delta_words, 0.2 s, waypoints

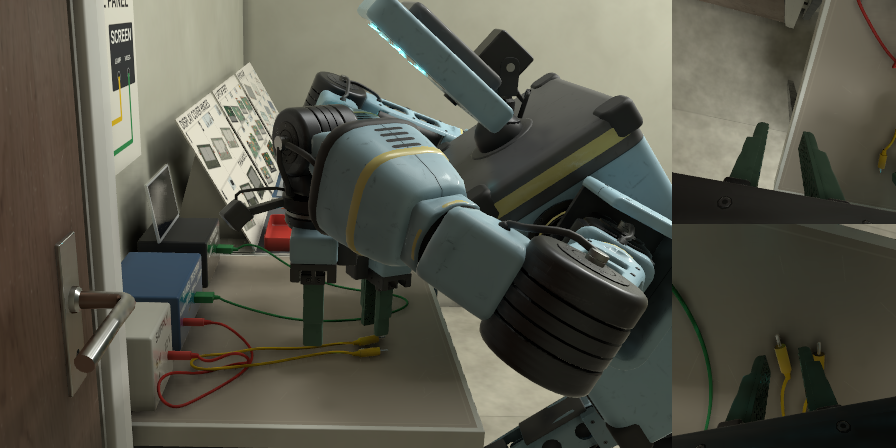R 68 454 990, -1 100 0, 44 1 -90, 29. L -17 345 737, 0 100 0, 0 0 100, 31. Base. Camera 1289, 1 29 96, 100 -2 0

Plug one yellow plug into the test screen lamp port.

R left 5 down 4 near 1 L right 0 B500500500
